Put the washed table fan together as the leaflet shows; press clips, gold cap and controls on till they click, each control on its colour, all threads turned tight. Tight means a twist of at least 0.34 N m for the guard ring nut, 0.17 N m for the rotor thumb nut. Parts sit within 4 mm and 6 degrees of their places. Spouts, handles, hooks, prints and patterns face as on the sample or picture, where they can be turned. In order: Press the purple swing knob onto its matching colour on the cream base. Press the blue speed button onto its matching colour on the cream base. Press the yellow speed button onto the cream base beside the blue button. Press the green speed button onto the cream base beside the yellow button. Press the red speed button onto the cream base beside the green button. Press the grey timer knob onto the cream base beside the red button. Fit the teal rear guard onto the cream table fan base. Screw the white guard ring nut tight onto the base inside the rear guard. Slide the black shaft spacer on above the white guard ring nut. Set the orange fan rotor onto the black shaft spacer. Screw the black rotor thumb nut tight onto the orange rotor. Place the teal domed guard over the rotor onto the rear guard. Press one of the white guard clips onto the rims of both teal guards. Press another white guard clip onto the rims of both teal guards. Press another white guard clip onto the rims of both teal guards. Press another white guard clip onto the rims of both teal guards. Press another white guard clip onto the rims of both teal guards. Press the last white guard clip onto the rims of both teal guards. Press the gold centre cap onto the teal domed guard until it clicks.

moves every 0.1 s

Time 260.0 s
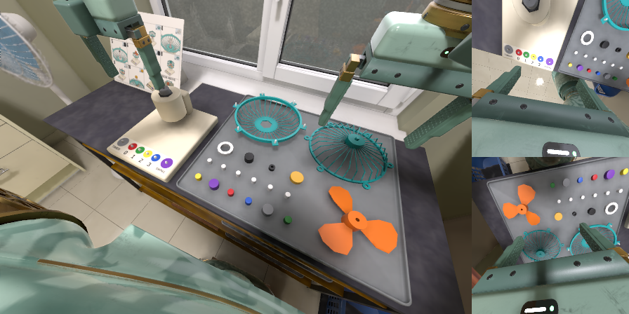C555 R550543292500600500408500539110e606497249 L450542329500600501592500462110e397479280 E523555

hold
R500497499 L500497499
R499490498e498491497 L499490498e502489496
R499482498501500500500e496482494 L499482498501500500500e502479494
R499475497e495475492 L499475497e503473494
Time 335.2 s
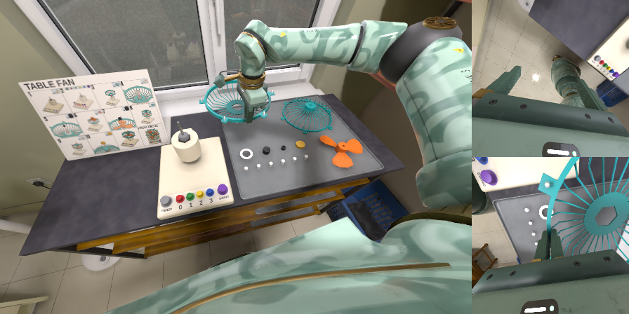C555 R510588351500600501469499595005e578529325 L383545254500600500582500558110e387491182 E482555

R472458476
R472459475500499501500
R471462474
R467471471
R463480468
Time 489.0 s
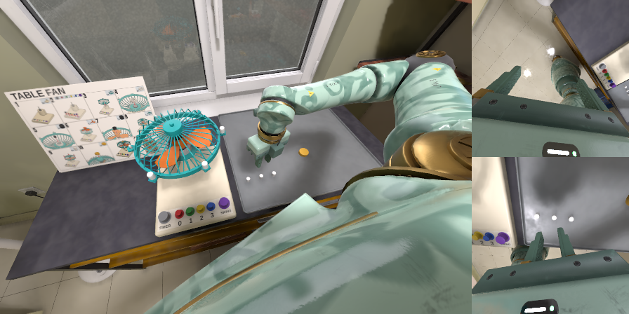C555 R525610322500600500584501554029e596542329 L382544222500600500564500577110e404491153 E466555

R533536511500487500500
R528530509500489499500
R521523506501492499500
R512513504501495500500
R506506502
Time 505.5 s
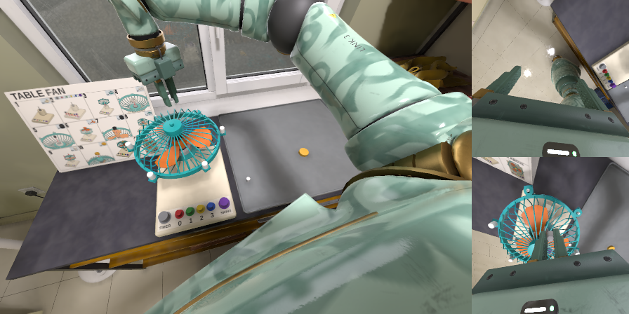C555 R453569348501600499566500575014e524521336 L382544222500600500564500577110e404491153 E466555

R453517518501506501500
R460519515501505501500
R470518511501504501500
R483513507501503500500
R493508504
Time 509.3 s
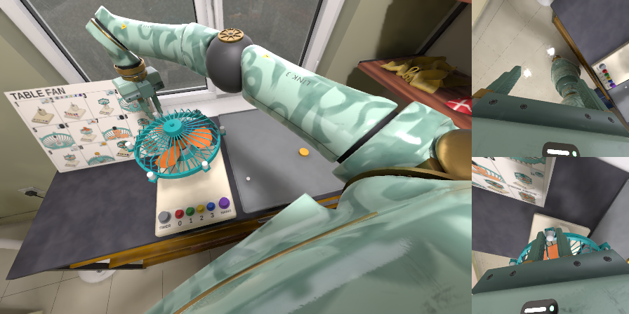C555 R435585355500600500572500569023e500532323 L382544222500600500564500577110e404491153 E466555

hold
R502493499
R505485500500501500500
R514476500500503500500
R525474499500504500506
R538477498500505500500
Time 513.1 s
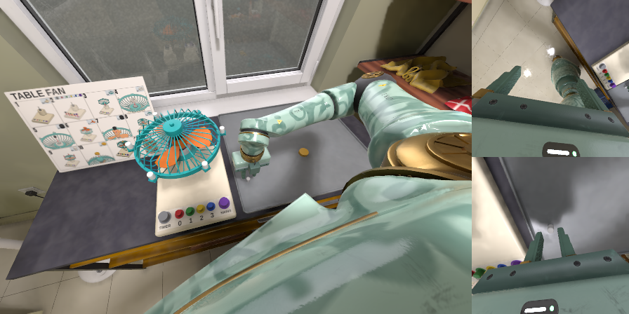C555 R513628320500600500597500524029e581555335 L382544222500600500564500577110e404491153 E466555

R500517499
R500515500
R501511499
R501507499
hold
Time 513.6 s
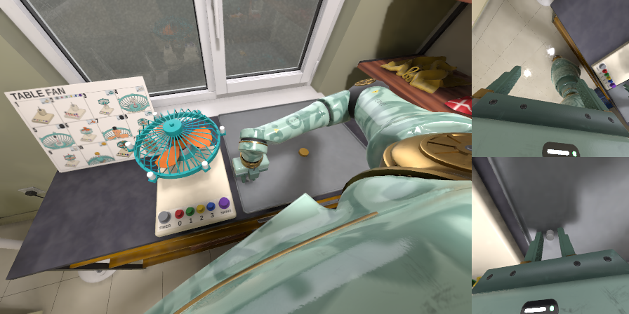C555 R513635320500600500597500524029e580558334 L382544222500600500564500577110e404491153 E466555

hold
hold
R500499500500501500471
hold
R500500500
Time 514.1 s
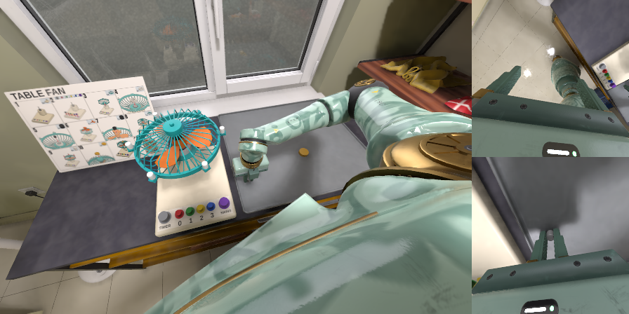C555 R513635320500600500597500523014e580558334 L382544222500600500564500577110e404491153 E466555

R500500500
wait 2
R500492500
R500482501
R500468501500502500500
R500456502500505500500
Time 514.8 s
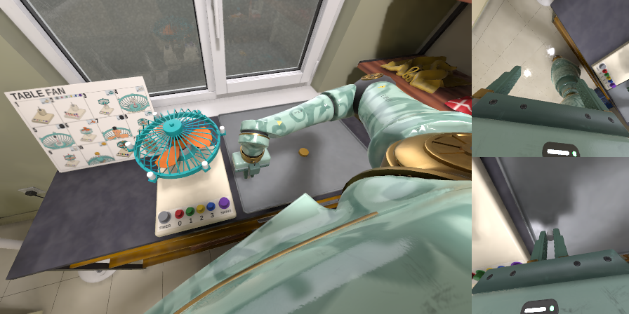C555 R513626320500600500598500521014e581555334 L382544222500600500564500577110e404491153 E466555

R499447504500507500500
R499445505499508500500
R497446510499508500500
R494450516500508499500
R489458527500509499500
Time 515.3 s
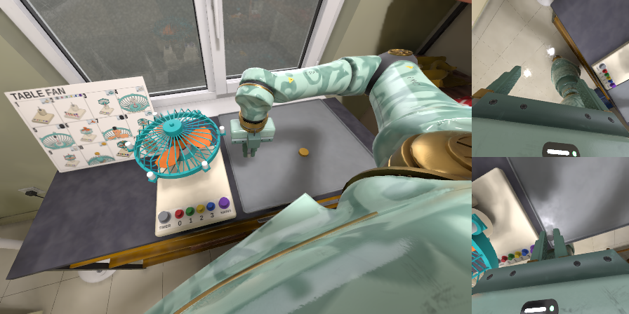C555 R511599326500600500600500507014e583544336 L382544222500600500564500577110e404491153 E466555

R484465536500509500500
R480470541500508500500
R476473541500508500500e475483509
R471473539500508500500
R467473537501509500500
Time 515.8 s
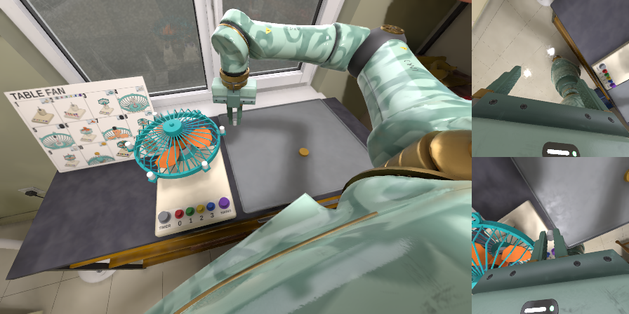C555 R499583346500600499600500492014e572535340 L382544222500600500564500577110e404491153 E466555

R462476533501509500500
R458480529501508500500
R454485525501508500500
R452491522501508500500
R456499516501508501500
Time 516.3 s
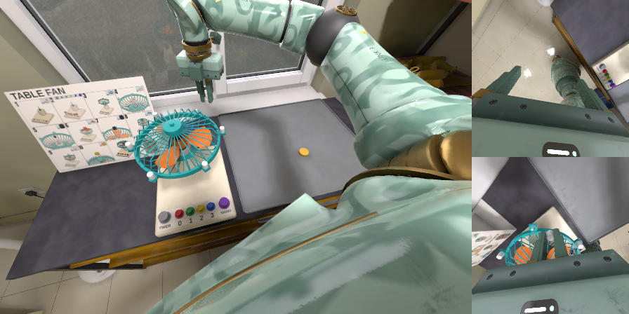C555 R476575360501600499597499477014e548529342 L382544222500600500564500577110e404491153 E466555

R464504511501507501500
R478506506
R489505503501502500500
R496503501
hold
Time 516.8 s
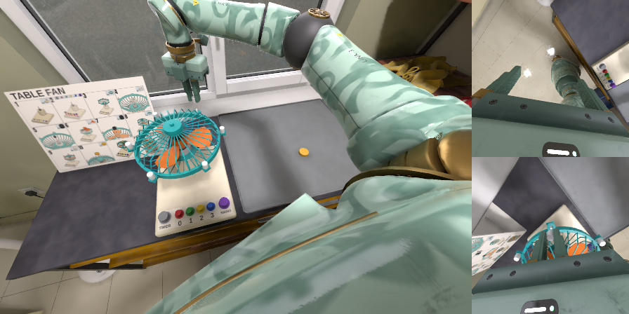C555 R467577363500600500596500471014e536530341 L382544222500600500564500577110e404491153 E466555

hold
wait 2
R501504499
R501509498
R500514498
R500515498
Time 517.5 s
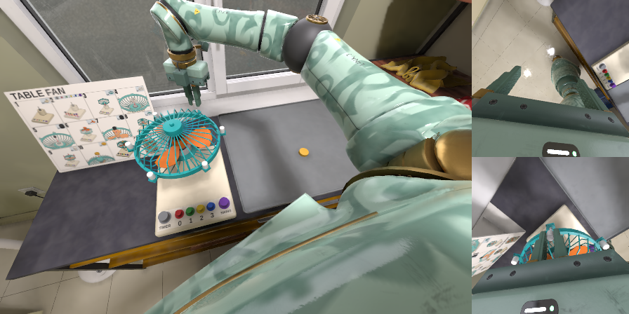C555 R467581362500600500596500471014e536532341 L382544222500600500564500577110e404491153 E466555

R500515498
R501512499
R501511500
R500512500
R500512499
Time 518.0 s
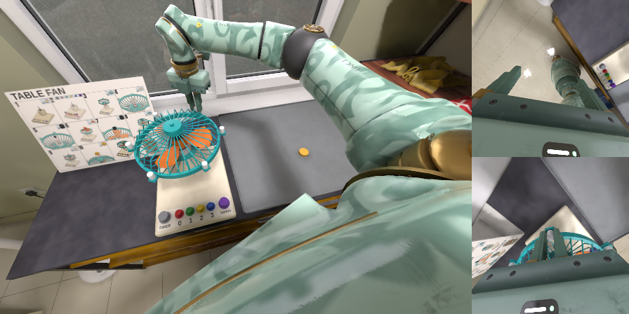C555 R467586362500600500596500471014e536535342 L382544222500600500564500577110e404491154 E466555

R500516499
R500518499
R500520499
hold
hold
R499501502500500500500
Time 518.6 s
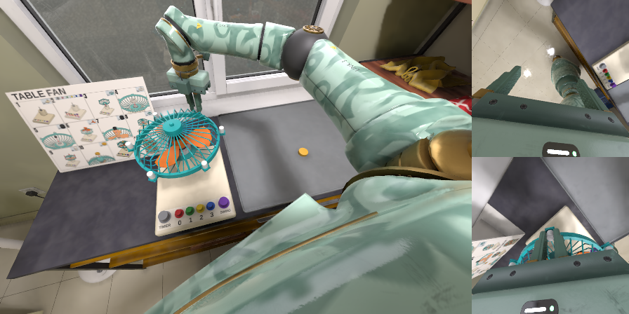C555 R467586363499600501596501471014e536536342 L382544222500600500564500577110e404492154 E466555

hold
hold
hold
hold
R499500502
R499499502
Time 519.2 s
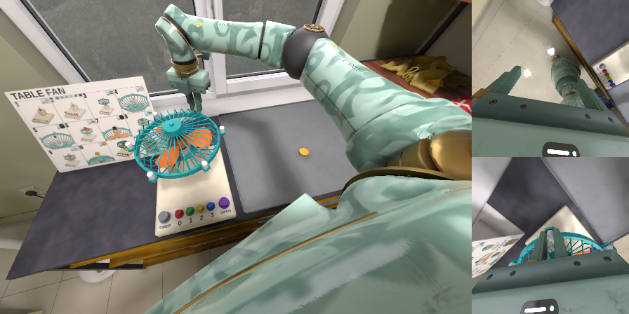C555 R468586362500600500596500471014e537535341 L382544222500600500564500577110e404491153 E466555

R499498502
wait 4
R499498502501500501510
R499498502501500501509
hold
hold
hold
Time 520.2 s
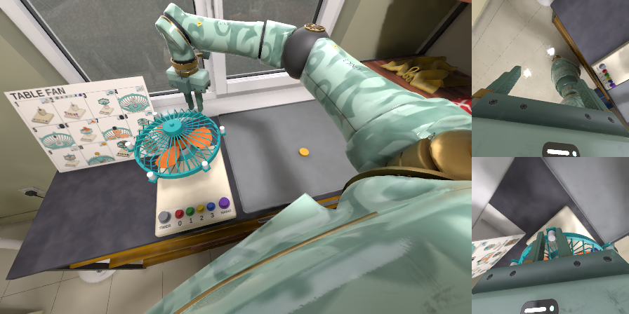C555 R467586362499600501596501471023e537535341 L382544222500600500564500577110e404491153 E466555

hold
R502493499
R506486499
R517480498
R529481497500500499531
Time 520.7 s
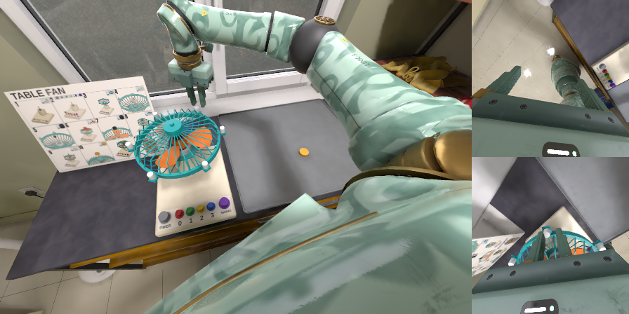C555 R472580362499600501596501471023e540532342 L382544222500600500564500577110e405491153 E466555

R541490497 L501500500
R549503496
R553514496499500500500
R552520495
R551525495
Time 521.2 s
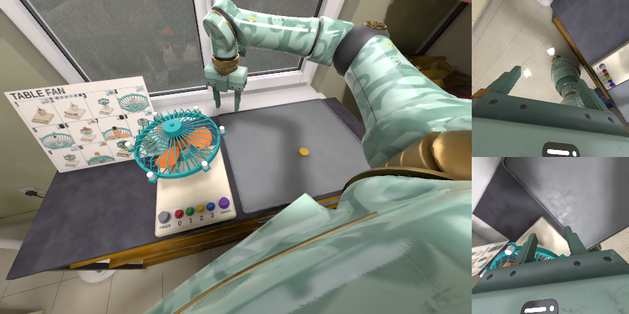C555 R497584360499600501596501471054e564534342 L382544222500600500564500577110e404491153 E466555

R550525495
R550526496
R549526496
R549526496
R550525496
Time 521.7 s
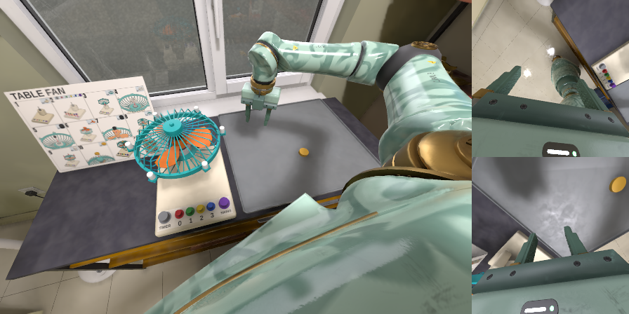C555 R522598358499600501596501471054e588540334 L382544222500600500564500577110e404491153 E466555

R550525495
R549526495
R549526496
R549525496
R549525496
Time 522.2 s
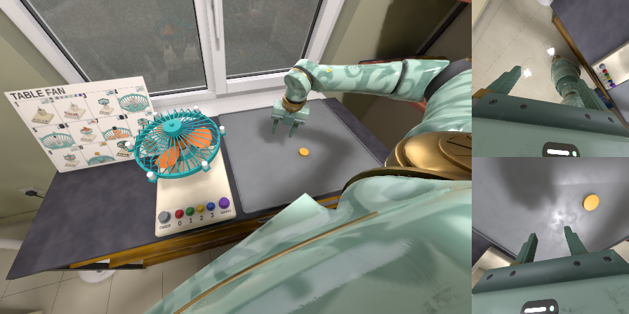C555 R548612355499600501596501471054e607540320 L382544222500600500564500577110e404491153 E466555

R550525495
R549525496
R547524496
R540521496
R530515497
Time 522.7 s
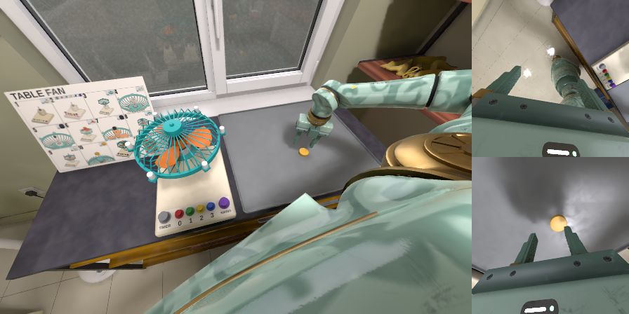C555 R571624353499600501596501471054e617537308 L382544222500600500564500577110e404491153 E466555

R518508498
R508504499
R503501500
hold
hold
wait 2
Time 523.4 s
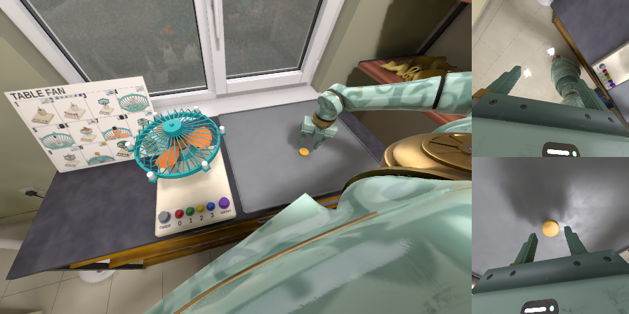C555 R574626353499600501596501471054e618536307 L382544222500600500564500577110e404491153 E466555

R499503499
R499508498
R499513498
R499516498
R499516498
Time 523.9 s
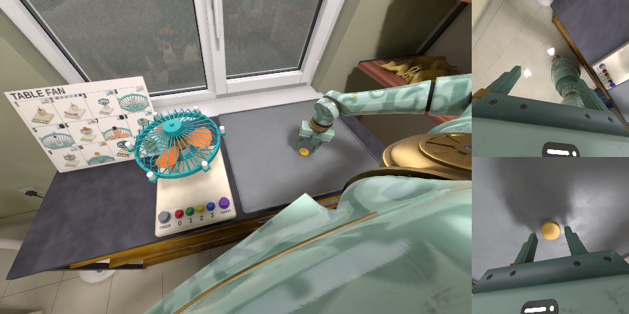C555 R574632352499600501596501471054e617537308 L382544222500600500564500577110e404491153 E466555

R500514499
R500510499
R500506499
R501502500
hold
hold
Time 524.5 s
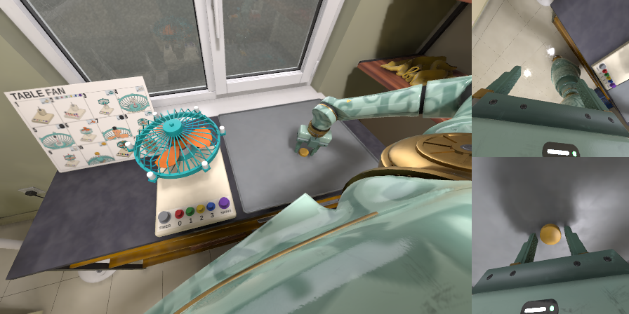C555 R574635352499600501596501471054e615538310 L382544222500600500564500577110e404491153 E466555

hold
R500500500500500500460
R500500500500500500460
R500500500500500500460
R500500500500500500490
R500500500500500500490
R500500500500500500490
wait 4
R498493499
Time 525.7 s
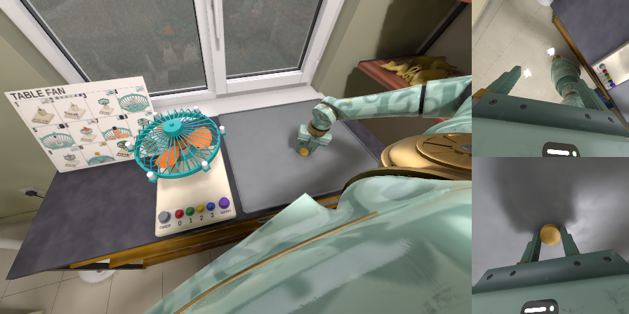C555 R574635352499600501596501471038e615538310 L382544222500600500564500577110e404491153 E466555

R495484498
R486474497
R476468495
R466466493
R460467492
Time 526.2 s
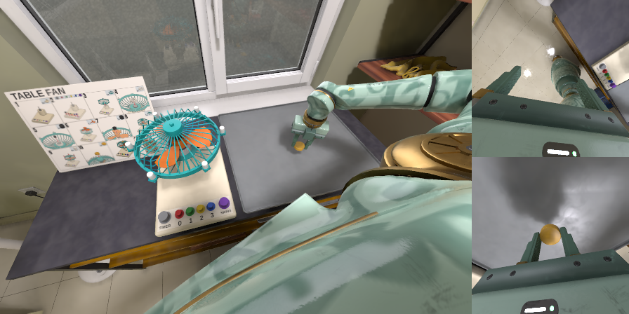C555 R562621350500600501596501471038e616537309 L382544222500600500564500577110e404491153 E466555

R457469491
R456469491
R456469491
R456469491e478503524
R456469491
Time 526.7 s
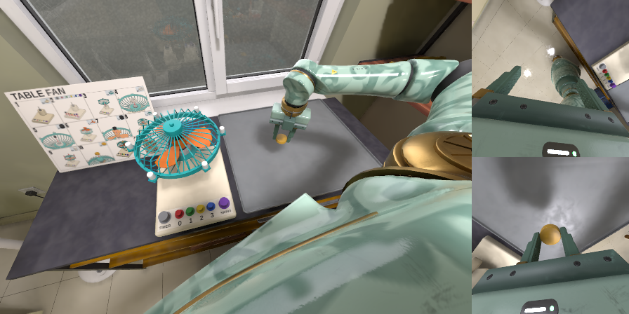C555 R540605346500600501596500471038e608540319 L382545222500600500564500577110e404492153 E466555

R456469492
R456470491
R456469491
R456469491
R456469491
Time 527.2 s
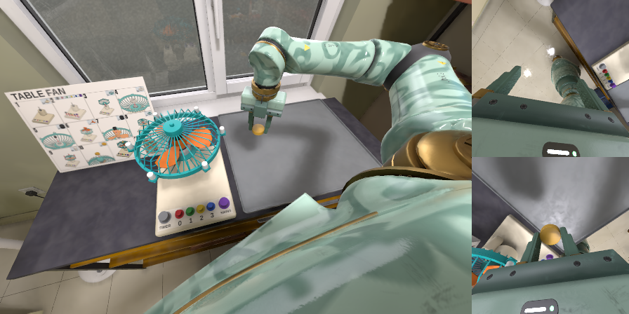C555 R517589341500600501596500471038e591539332 L382545222500600500564500577110e404492153 E466555

R456470491e458488521
R456471491
R456472491
R455473490
R453476490
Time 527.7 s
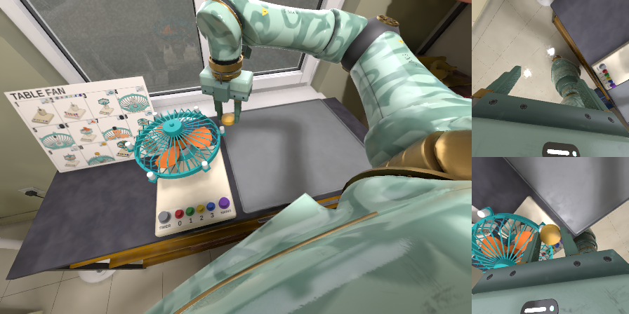C555 R494574336500600501596500471038e567532341 L382544222500600500564500577110e404491153 E466555

R452478490
R451478490
R452479490
R453479490
R455480490
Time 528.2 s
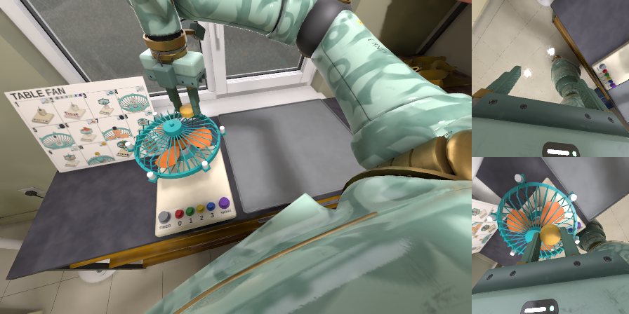C555 R469563331501600501596500471038e541524341 L382544222500600500564500577110e404491153 E466555

R461482492
R471487494
R484492497
R493496499
hold
